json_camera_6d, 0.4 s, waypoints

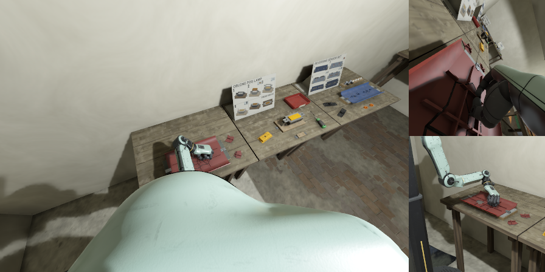R 21 160 966, 23 75 62, 94 -32 4, 0, tips 22 43 128, 25 65 131, 8 54 76, -14 51 67. Camera 929, 0 -54 -84
{"arm": {"position": [0.021, 0.160, 0.966], "rotation": [-0.234, -0.580, 0.780, 0.945, -0.325, 0.042], "gripper": 0.000, "thumb": [0.022, 0.043, 0.128], "index": [0.025, 0.065, 0.131], "middle": [0.008, 0.054, 0.076], "ring": [-0.014, 0.051, 0.067]}}

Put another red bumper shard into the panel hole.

{"arm": {"position": [0.021, 0.160, 0.965], "rotation": [-0.234, -0.580, 0.780, 0.945, -0.325, 0.042], "gripper": 0.008, "thumb": [0.022, 0.037, 0.128], "index": [0.024, 0.075, 0.130], "middle": [0.008, 0.053, 0.087], "ring": [-0.014, 0.049, 0.077]}}
